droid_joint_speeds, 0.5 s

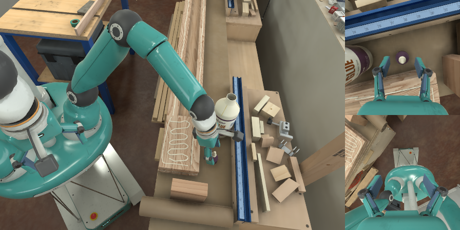R joints -51 31 62 -13 103 50, 367 61 304, 0 0 -100, 0 -100 0, 96. L joints 21 19 98 -32 39 25, 516 447 58, 29 16 -94, 48 -88 0, 62. Torso joints 536. Camera 659 124 724, -44 38 -82, 62 78 3

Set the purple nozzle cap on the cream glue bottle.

[0.00, 0.00, 0.00, 0.00, 0.00, 0.00, 0.00, 0.04, 0.09, 0.09, -0.14, -0.18, 0.13, 0.47, 0.000]
